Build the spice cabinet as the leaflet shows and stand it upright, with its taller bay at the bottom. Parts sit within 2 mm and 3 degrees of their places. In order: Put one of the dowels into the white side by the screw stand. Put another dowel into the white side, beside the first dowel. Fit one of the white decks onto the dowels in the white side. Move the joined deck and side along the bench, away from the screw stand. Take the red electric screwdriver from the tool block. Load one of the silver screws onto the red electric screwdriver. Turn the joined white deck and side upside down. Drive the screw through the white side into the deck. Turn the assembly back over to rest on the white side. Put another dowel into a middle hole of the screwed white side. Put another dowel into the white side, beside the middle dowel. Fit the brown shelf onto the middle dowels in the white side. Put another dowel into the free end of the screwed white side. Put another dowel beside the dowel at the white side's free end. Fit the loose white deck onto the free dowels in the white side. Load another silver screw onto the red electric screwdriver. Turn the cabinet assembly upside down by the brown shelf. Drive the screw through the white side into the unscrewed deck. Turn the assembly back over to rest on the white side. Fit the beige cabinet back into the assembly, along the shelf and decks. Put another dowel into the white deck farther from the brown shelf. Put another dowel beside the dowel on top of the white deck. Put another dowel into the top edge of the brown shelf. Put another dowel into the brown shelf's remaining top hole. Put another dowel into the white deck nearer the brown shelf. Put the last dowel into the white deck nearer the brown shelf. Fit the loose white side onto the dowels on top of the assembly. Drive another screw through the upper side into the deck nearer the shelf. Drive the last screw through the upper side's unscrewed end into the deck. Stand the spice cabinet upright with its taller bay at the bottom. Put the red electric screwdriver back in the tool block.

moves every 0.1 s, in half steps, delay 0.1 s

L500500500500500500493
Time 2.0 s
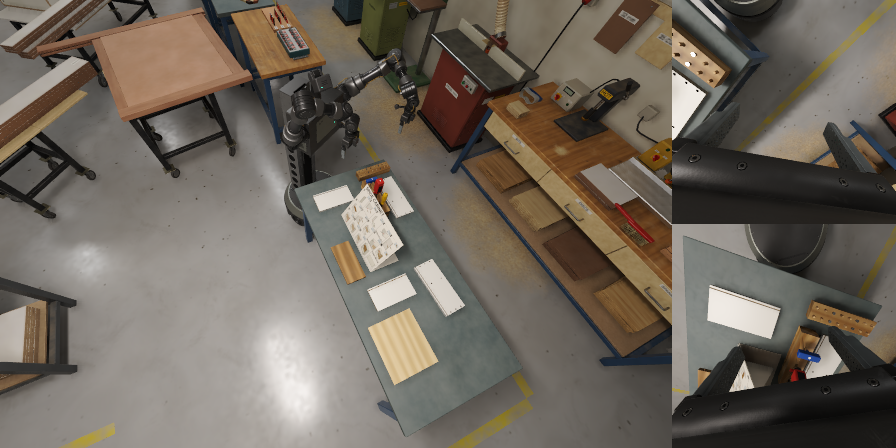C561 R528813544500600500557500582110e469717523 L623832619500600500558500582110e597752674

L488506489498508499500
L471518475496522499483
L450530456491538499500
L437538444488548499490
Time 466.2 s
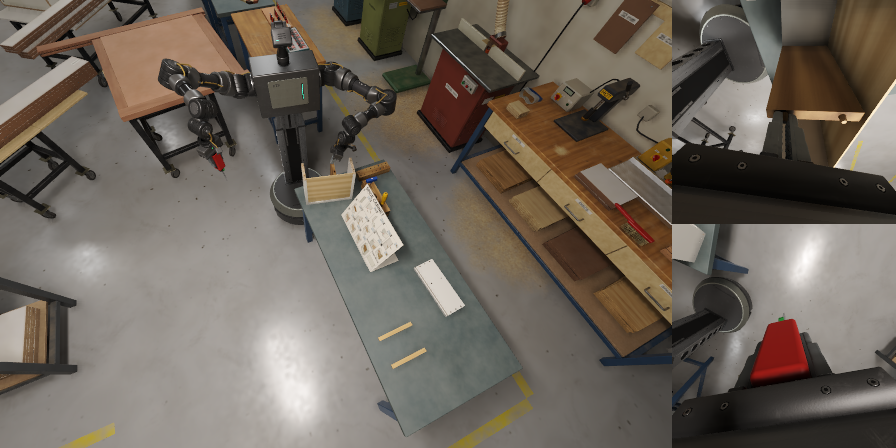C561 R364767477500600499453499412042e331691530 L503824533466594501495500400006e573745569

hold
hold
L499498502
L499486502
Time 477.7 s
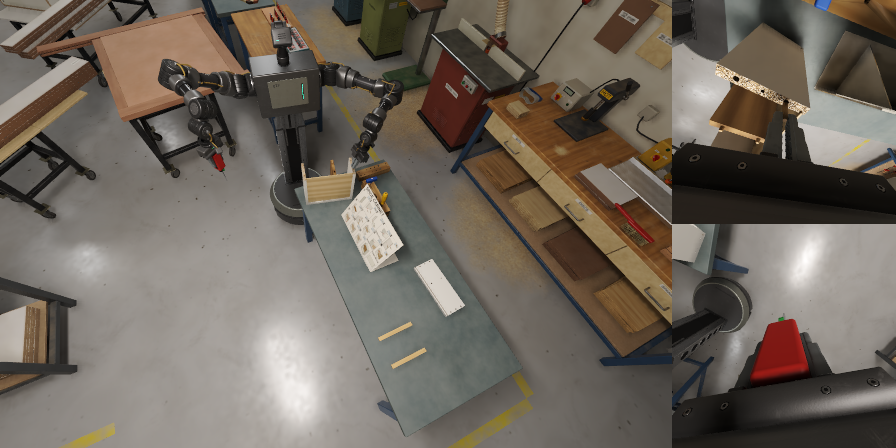C561 R364767477500600499453499412042e331691530 L534819520470594484545500411006e583742584

L501510502
L500508500
L500506500
hold
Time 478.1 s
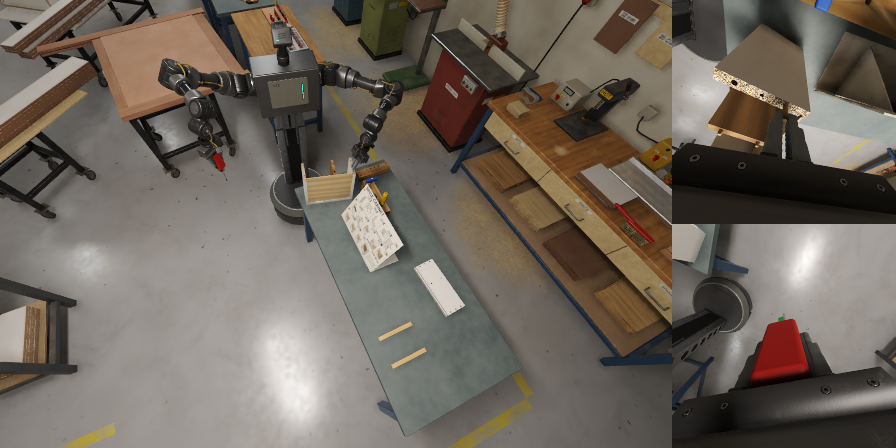C561 R364767477500600499453499412042e331691530 L534821520470594484545499411006e583742584

L500498500
hold
hold
hold
hold
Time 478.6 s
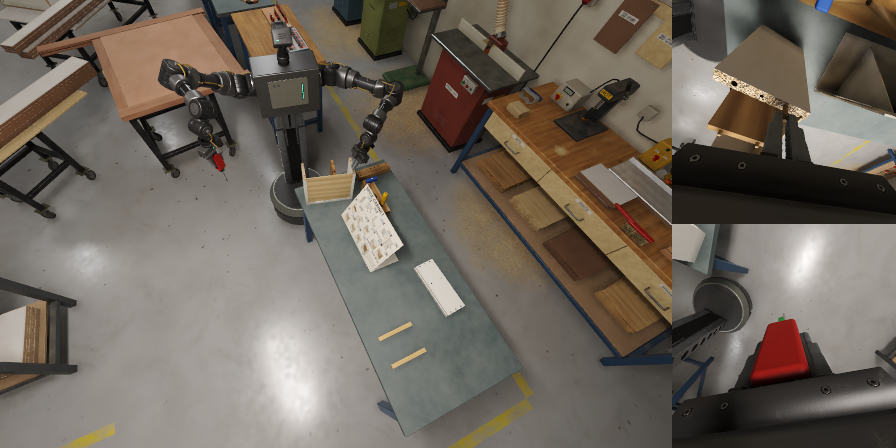C561 R364767477500600499453499412042e331691530 L534821520470594484545500411006e583742584

hold
L498500499
L498504499
L498510499
L500514500
L500518500
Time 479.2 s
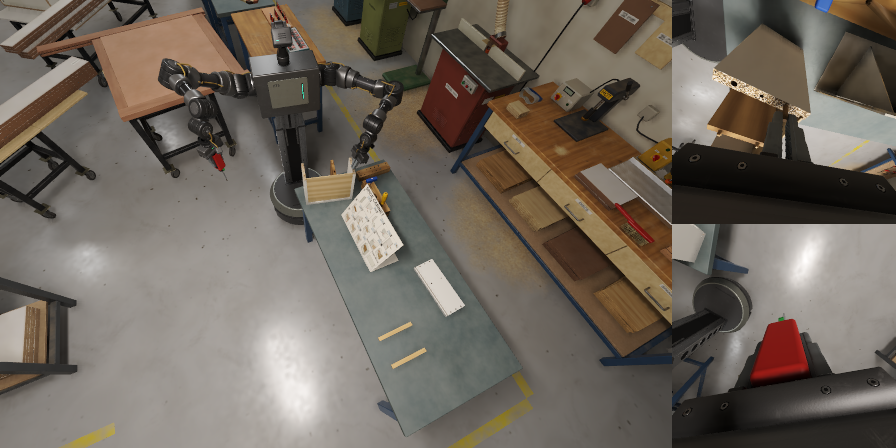C561 R364767477500600499453499412042e331691530 L534822520470594484545499411006e583743584

L500520500
L500520500
L500522500
L500524500
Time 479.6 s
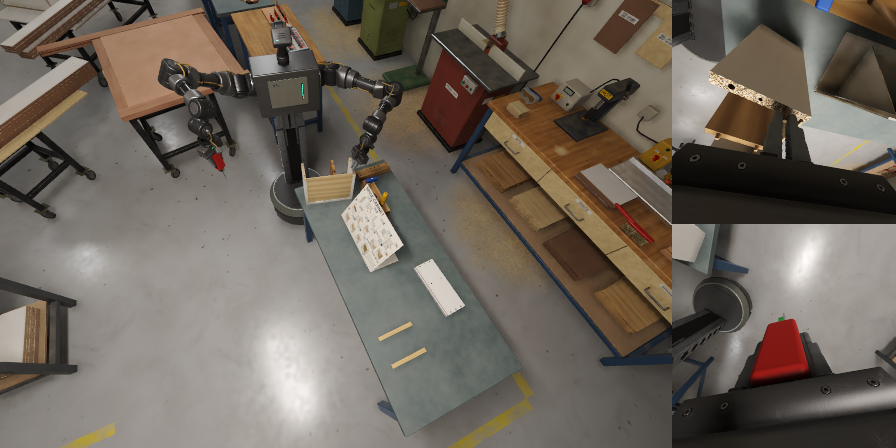C561 R364767477500600499453499412042e331691530 L534823520470594484545499411006e583744584

L502526501
L502526501
L502528501
L504528501
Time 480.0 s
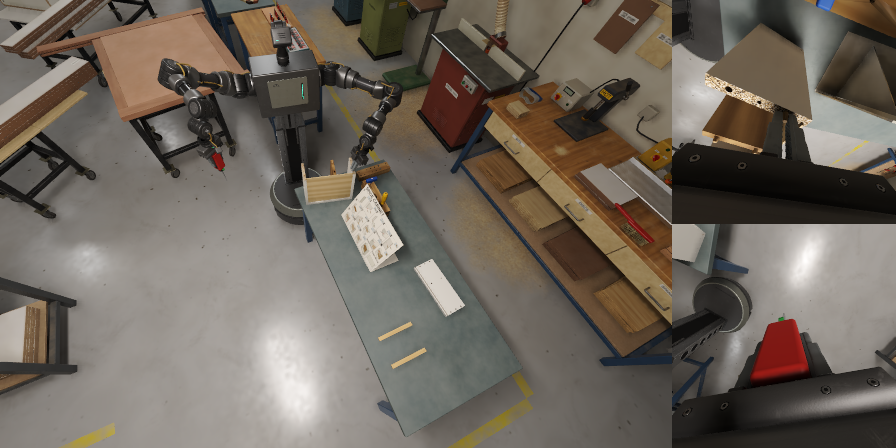C561 R363767477500600499453499412042e331691530 L534825520469594484545499411006e583745584

L502502499
hold
hold
L501502502
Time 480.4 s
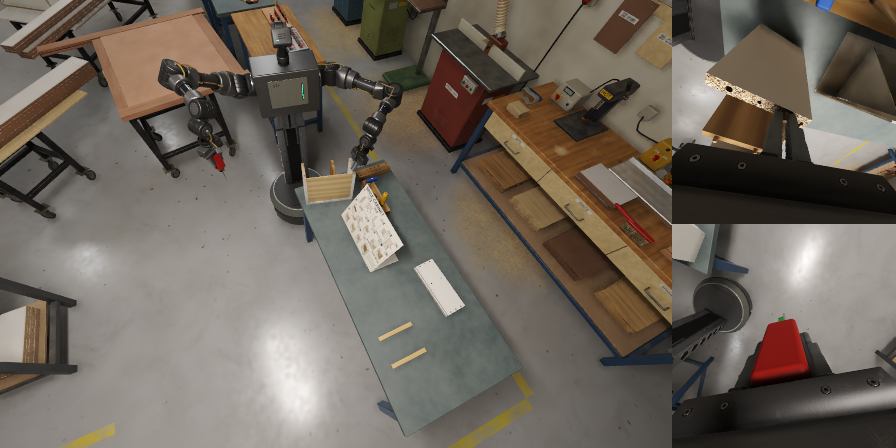C561 R364768477500600499453499412042e331691530 L534824520469594484545500411006e583745583

hold
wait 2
L501504504500500500510
L501504504500500500508
hold
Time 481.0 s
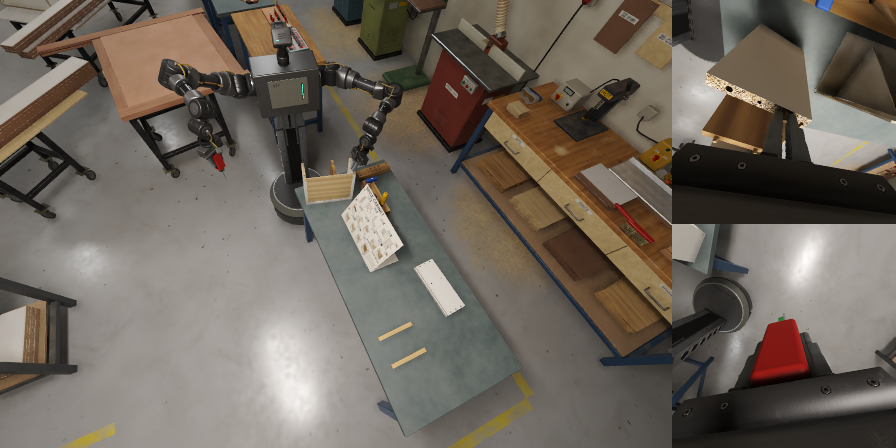C561 R364767477500600499453499412042e331691530 L534824520470594484545499411006e583745584

hold
hold
hold
L501500502
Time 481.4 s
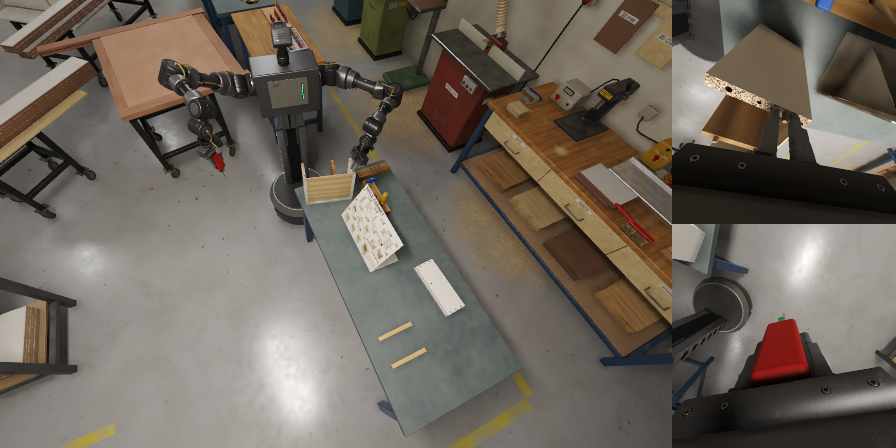C561 R364767477500600499453499412042e331691530 L534825520469594484545499411014e583745584

L501486502
L501474502
L505474505
L506488508
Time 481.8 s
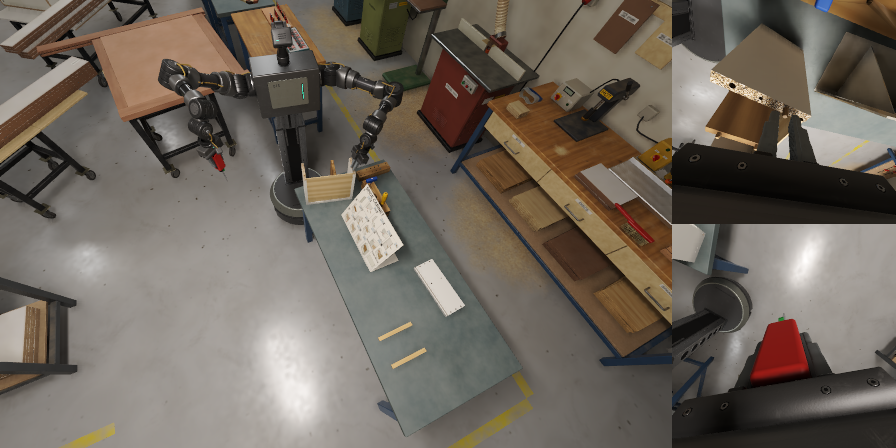C561 R364767477500600499453499412042e331691530 L534821520470594484545499411014e583743585

L507498506
hold
hold
L500500500500500500486
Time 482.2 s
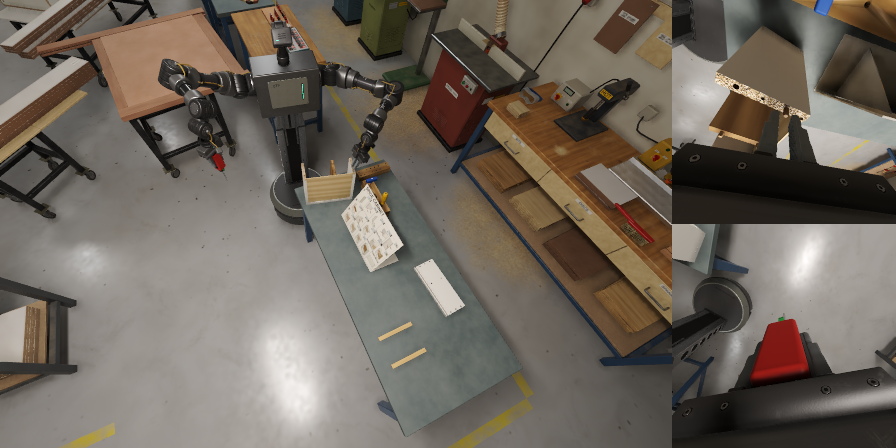C561 R364767477500600499453499412042e331691530 L535821521470594484545500411014e584743585

L499500502
hold
hold
hold
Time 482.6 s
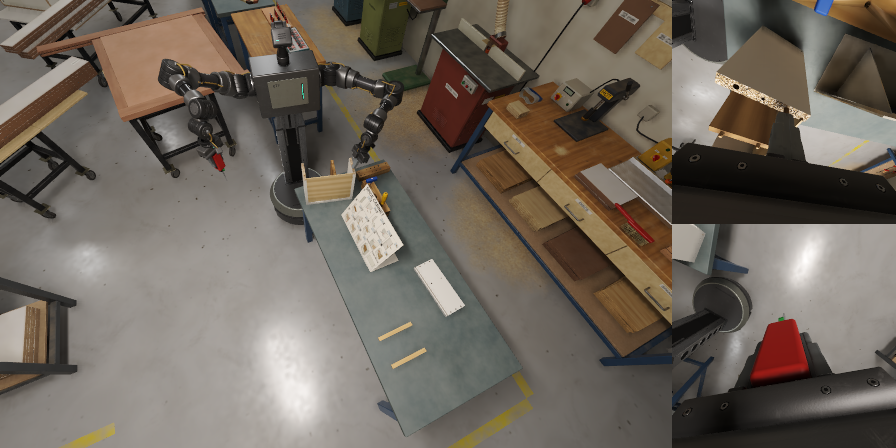C561 R364767477500600499453499412042e331691530 L535821521470594484545499411000e584743585

hold
L500502500
L500506500
L500510500
L499512502
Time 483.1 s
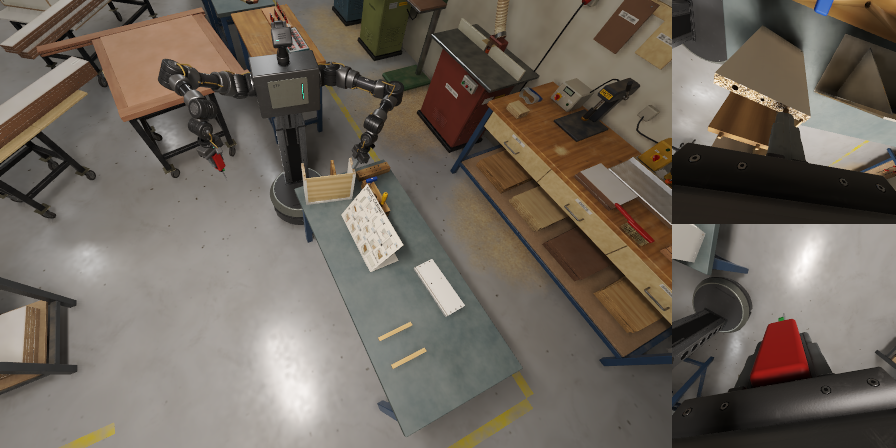C561 R364767477500600499453499412042e331691530 L535822521470594484545499411000e584744585

L499514502
L501518502
L501522502
L501528502
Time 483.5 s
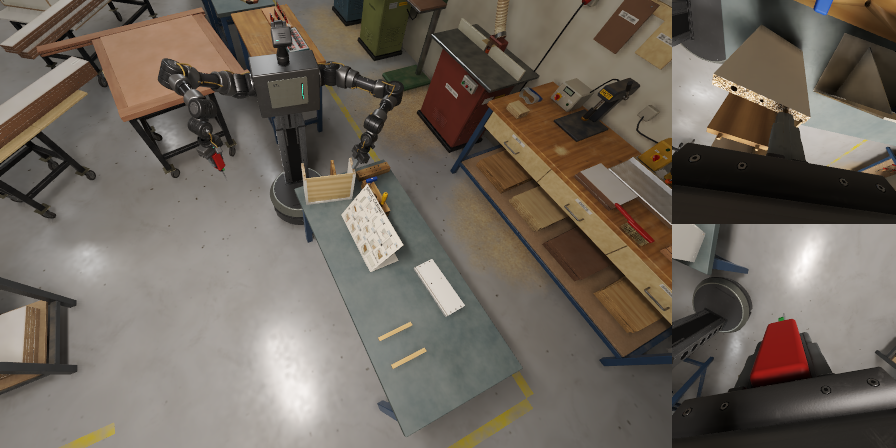C561 R363767477500600499453499412042e331691530 L535822521469594483545498411000e584744585

L501532502
L499532502
L499534502
L499538502504500499500
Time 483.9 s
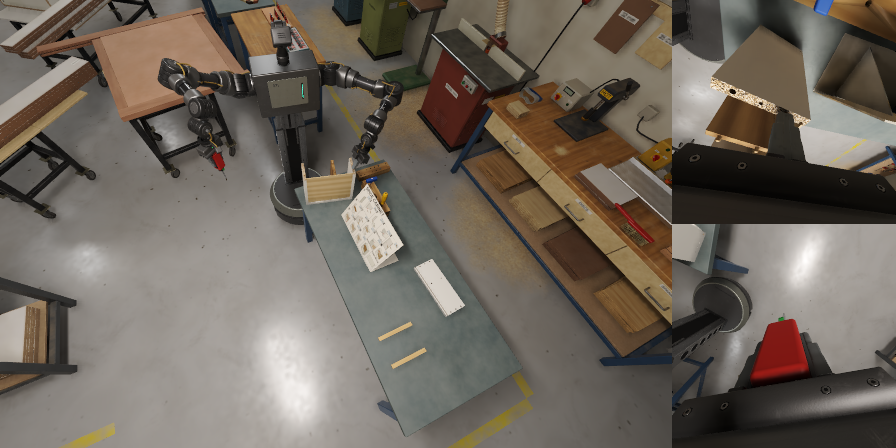C561 R363767478500600499453499412042e331691530 L535823521469593482546498411000e584745586

L499540502
L503504495500500500500
hold
hold
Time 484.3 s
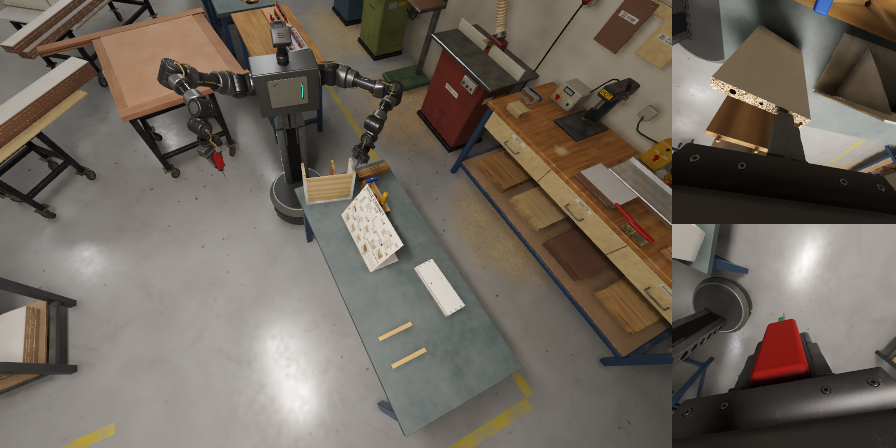C561 R364768477500600499453499412042e331691530 L535823520469593482545498411000e584745586

hold
hold
hold
hold
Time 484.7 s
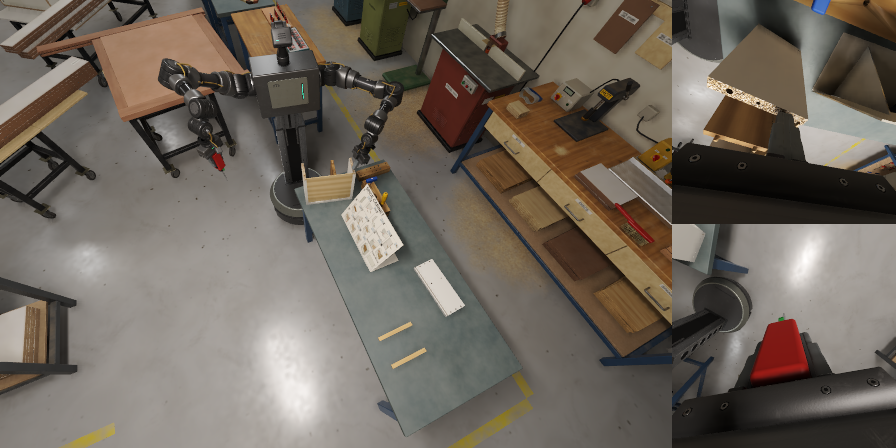C561 R364767477500600499453499412042e331691530 L536823520469593482546498411000e584745586

L507480506502502501500
L521458516502504501500
L549452534503510503500
L576468556505514503500
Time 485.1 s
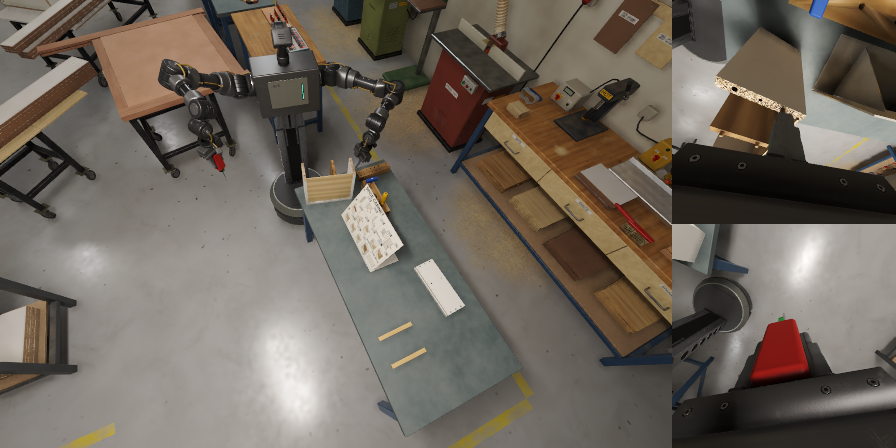C561 R364768477500600499453499412042e331691530 L540817523468593484543499410000e586742590

L595496569505516505500
L601520572505518505510e524500566
L596544573503518503509
L591554570502516501513
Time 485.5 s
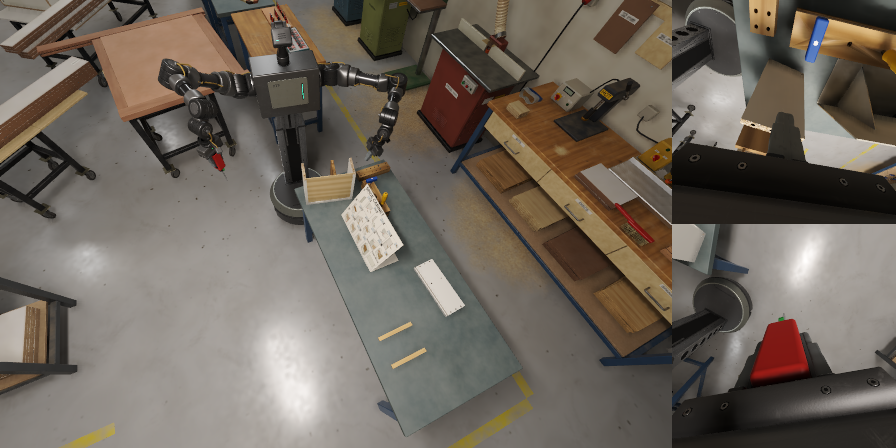C561 R364767477500600499453499412042e331691530 L558819536464593491532503405003e591742603

L587562571500516500500
L582568572500516500510
L580572571500514500500
L578576571499514498500
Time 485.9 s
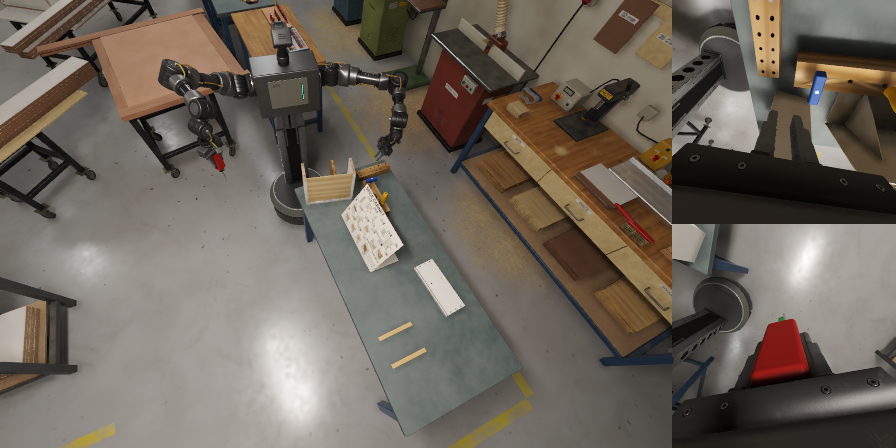C561 R364767477500600499453499412042e331691530 L575833550462593495522503402018e593747612

L575580568499514498500
L571586567499514498500
L565588561499514496500e500526500
L561594558497512495500e500528494
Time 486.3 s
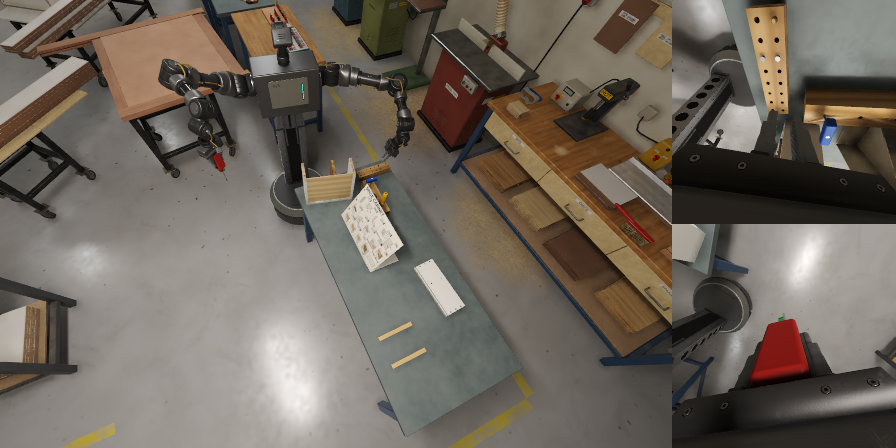C561 R364767477500600499453499412042e331691530 L589849563463593498512502401018e593753615

L554592554497512495500
L549586550497510495500
L537568539499508496500
L526546526499506498500
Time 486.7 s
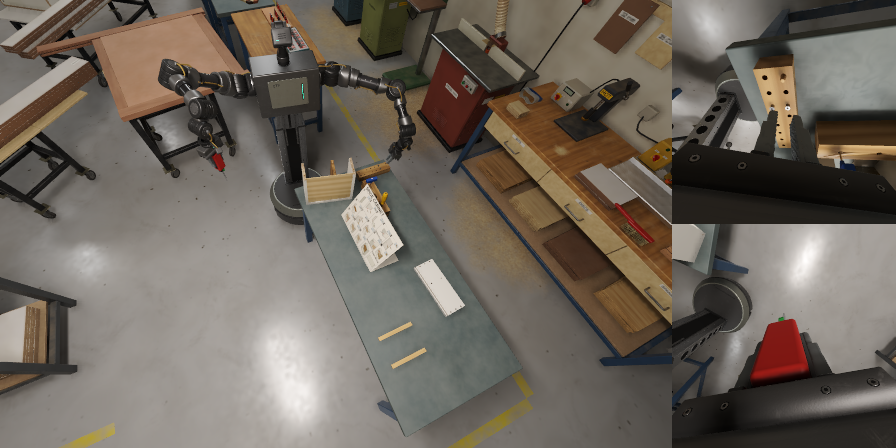C561 R364767477500600499453499412042e331691530 L599866573465594499505501400018e592760612

L515524514
hold
hold
hold
